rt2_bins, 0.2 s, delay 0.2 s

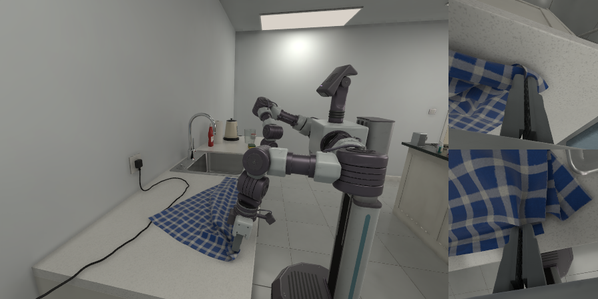R 423 -7 924, 31 0 -95, -1 -100 0, 3. L 441 524 927, 20 3 -98, -6 100 2, 3. Camera 367 1038 1387, 20 -94 -26, -98 -21 1

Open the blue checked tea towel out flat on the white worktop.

0 129 128 139 128 128 128 245 128 128 128 128 128 128 243
